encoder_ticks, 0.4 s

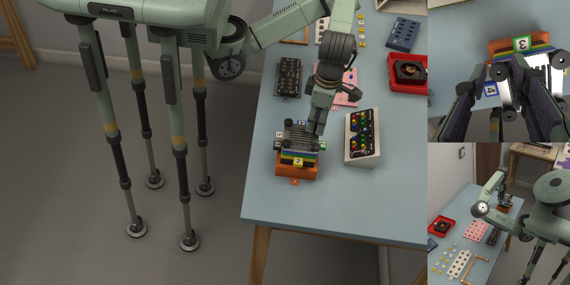R joints -29 117 64 113 55 101 -84, 523 -228 134, 0 0 -100, -16 -99 0, 31. Torso joints 548. Base. Camera 443 -1081 1025, -15 63 -77, 98 22 0
1720,3377,2777,3331,2671,3192,1088,31,548,0,0,2048

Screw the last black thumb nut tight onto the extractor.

1718,3381,2779,3332,2669,3189,485,18,548,0,0,2048
